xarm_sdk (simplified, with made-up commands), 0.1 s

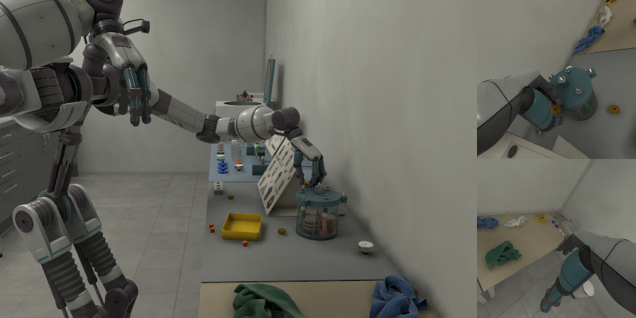R 460 -386 1298, -1 1 -100, 75 -66 -1, 119, tips 21 -14 152, 30 130 154, 6 130 155. L 750 327 967, 0 0 -100, -94 35 0, 20, tips 22 -39 153, 34 -78 154, 8 -81 154. Base. Camera 953 -1177 1417, -29 93 -24, 95 30 1
right.set_servo_cartesian([459.9, -386.1, 1298.3, -179.5, 0.0, 48.3])
right.set_gripper_position(850)
right.move_thumb(21.3, -13.6, 151.9)
right.move_index(29.9, 129.6, 153.6)
right.move_middle(5.8, 130.3, 154.5)
left.set_servo_cartesian([749.9, 327.2, 967.4, -179.8, 0.0, -110.4])
left.set_gripper_position(145)
left.move_thumb(22.3, -38.9, 152.6)
left.move_index(33.5, -78.1, 154.2)
left.move_middle(8.4, -81.2, 154.1)
base.move(0.0, 0.0, 0.0)

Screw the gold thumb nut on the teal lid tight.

right.set_servo_cartesian([459.9, -386.4, 1298.1, -179.5, 0.0, 48.3])
right.move_thumb(21.2, -13.5, 151.9)
right.move_index(30.0, 129.5, 153.6)
right.move_middle(5.7, 130.2, 154.5)
left.set_servo_cartesian([750.1, 326.2, 967.4, -179.8, 0.0, -85.9])
left.set_gripper_position(149)
left.move_thumb(22.3, -38.9, 151.5)
left.move_index(33.4, -79.1, 154.0)
left.move_middle(8.4, -82.2, 154.1)
